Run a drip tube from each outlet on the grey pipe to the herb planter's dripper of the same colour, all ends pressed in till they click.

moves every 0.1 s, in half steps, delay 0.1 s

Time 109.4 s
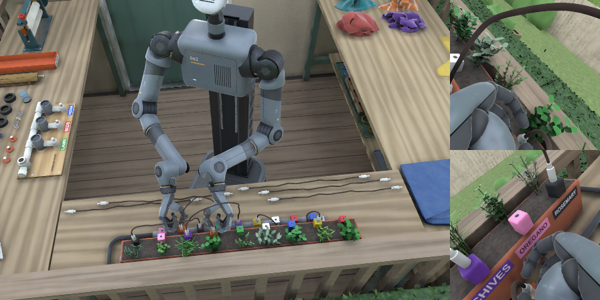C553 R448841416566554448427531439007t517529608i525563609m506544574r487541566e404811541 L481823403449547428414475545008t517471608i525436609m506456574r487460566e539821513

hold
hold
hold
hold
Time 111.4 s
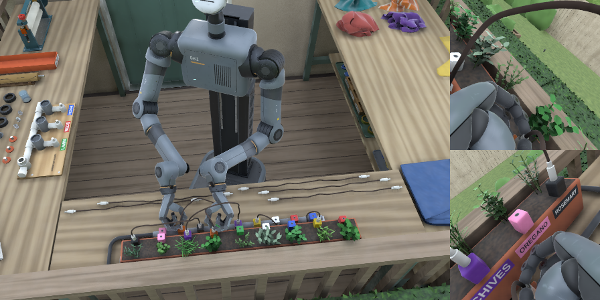C553 R448842416567553447427531439000t517535607i524553609m506544572r487541564e405811541 L481824403449546427414475545000t517466608i524448608m506456572r487460564e539821514

R493546500m500500497 L506546502t502485493i499511493m500500497r500500497
R493548500m500500497r500500497 L506546502t502484492i499513492m500500497r500500497
Lt502483491i499513491m500500497r500500497
Rm500500497r500501497 Lm500500497
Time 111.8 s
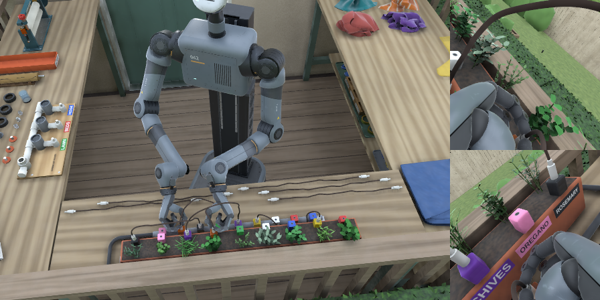C553 R448842415567552447427530438000t516534608i524552607m506544568r487541560e406811541 L481824403448544427415475546000t517466608i524448608m506456568r487460560e539821514

Lm500500497r500499498
R494542506t503515493i499489494m500500497r500501498 Lt502485492i499512492m500500497r500499498
R495530504t502512495i499492496r500501498 L503532502t501488494i499509494m500499498
R496520502t502510496i499493497m500501498 L502520501t501490496i499507496r500499499
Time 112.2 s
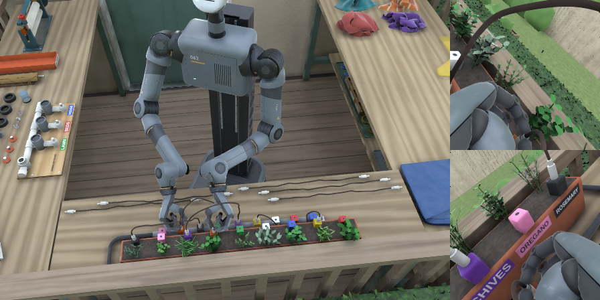C553 R448842415567552447427530438000t516535608i524552607m506544565r487542557e406811541 L481824403448544427415475546000t517466608i524448608m506456564r487459557e539821514

R498510503t502508497i500495498r500501499e493498503 L499510502t501491496i499506497m500499499
R499502502t502507497i500496498e493496500 L499504502t501493497i500505498r500499499
R501500503t502506498i500496499e497498501 L499500502i500504498
R502498501t502505498i500496499e499498502 L499498502t501494497r500499500
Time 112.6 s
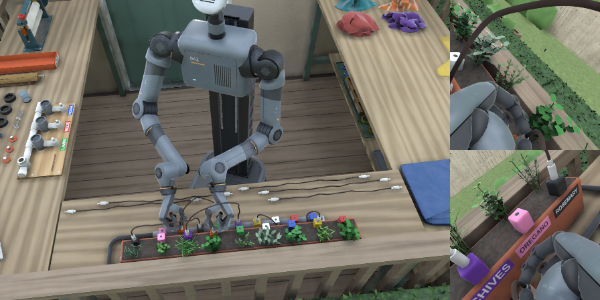C553 R448842415566554448427531439000t516535608i524552608m506545564r486543556e405811541 L481824403449547428414475545000t517466608i524448609m506455563r486458556e539821514

R502496501i500497499m500500501r500500501e497498501 L499494502t501494498i500504498m500500501r500500501
R502494501r500499502e497498501 L499494502t501495498
Rm500500502e500498500 L499494502i500504498m500500502r500501502
Rr500499502
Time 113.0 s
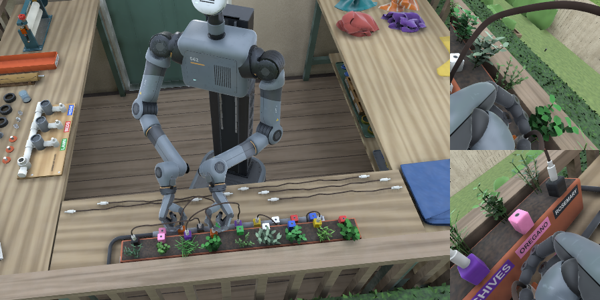C553 R448841415566554448427531440000t516535608i524553609m506545564r487542557e404811541 L481823403449547428414475545000t516465608i524447609m506455564r486458557e539821514

Rm500499502 Lm500501502
Rt501503499m500499502r500500502 Lt501497499i500503499m500501502r500500502
Lm500501503
Rm500500502
Rr500499501 Lr500501501
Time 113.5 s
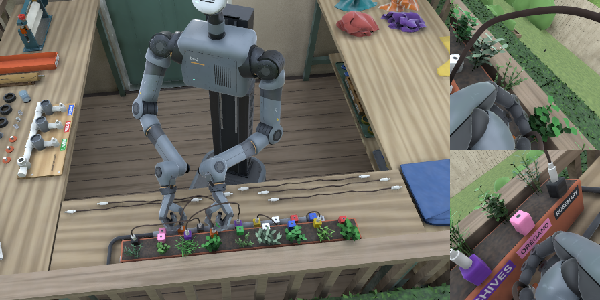C553 R448841415566553448427531439000t516535608i524553609m506544567r487542560e405811541 L481823403449547428414475545000t516464608i524447609m506456568r487458560e538821514

hold
Ri500497499
R499502502t501500499i500501499m500500502r500500502 Lt501500499i500499499m500500502r500500502
R496500502t501496500i500507500m500500505r500499504 L502502504t501504499i501493499m500500505r500501504
R496500502t501494500i501510500m500500506r500499505 L504502505t501506500i501490500m500500506r500501505
R494500506t501494500r500500504 L506502506t500506500i501491500r500500504
R492500509 L508502510t500505500e512500503
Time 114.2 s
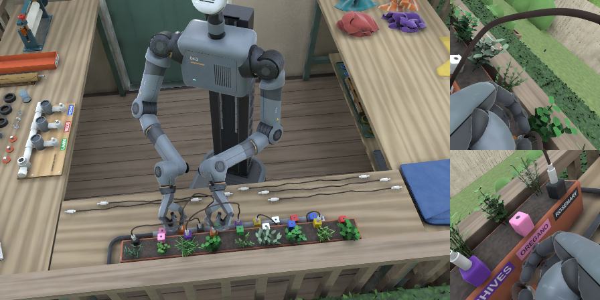C553 R448840416566553448427531439002t517532608i525559609m506544573r487540564e404811541 L481822404449547428414475545002t517467607i525441609m506457573r487460564e539821514

R485498512t500499500r500500501 L512504515r500500501
R480494520 L513504520t500503500
R477492528 L511502524
R473494537 L510502528t500500501
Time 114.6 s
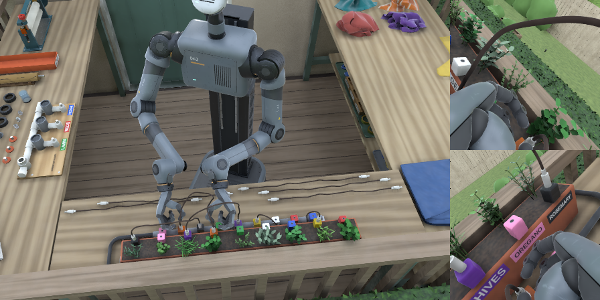C553 R445839418566554448427531439008t517529608i525563609m506544575r487540567e402811544 L483823407449547428414475545009t517472607i526436609m506456574r487460566e542821517

R475496546501500503500e467500540 L511504531502500497500t500498500
R475498553503494514500 L509506534507506486500t500498500
R471498555507488526500 L505504537512512474500
R460498550508486532500 L503506540515512469500
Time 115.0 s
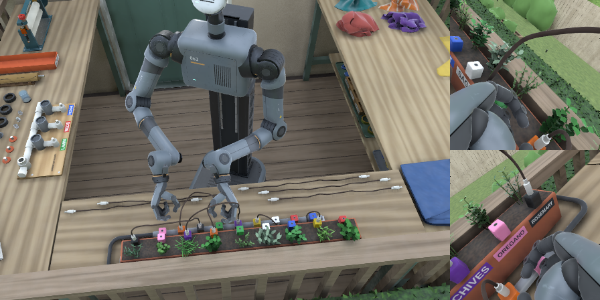C553 R439838428564557449426528439008t517529608i525563609m506544575r487540567e394811552 L485823413450551430414478546009t517471608i526436609m506456574r487460566e544823521

R448500540510486533500 L502506542516512468500e512498493
R438500529510486533500 L499508545518514469500e512496493
R434500521509486534500 L499508545518514469500e507496493
R432500516509486534500 L499510545516512468500
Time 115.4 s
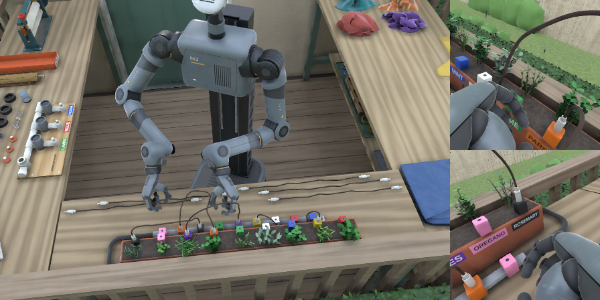C553 R428838437553574459428515433008t517529608i525563609m506544575r487540567e384804556 L486824423457569441415492552008t517471607i526436609m506456574r487460566e547822521

R434500514510488533500 L499512545516512468500
R433498511510488533500e464456500 L499512545516512468500
R433500511510486533500e466456501 L501514546518514469500
R431502510508486532500e469460504 L502514544518514469500
